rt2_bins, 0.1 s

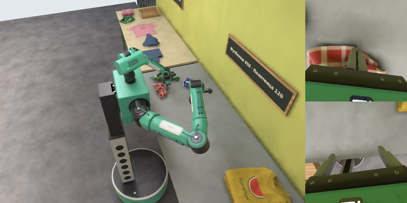R 449 -221 1245, 10 1 -99, 5 -100 -1, 105. L 463 536 836, 4 0 -100, -1 -100 0, 3. Base. Camera -23 -1190 2297, 13 73 -68, 97 -23 -6

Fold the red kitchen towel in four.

0 129 127 125 130 124 136 21 127 126 144 128 123 128 252 128 128 128
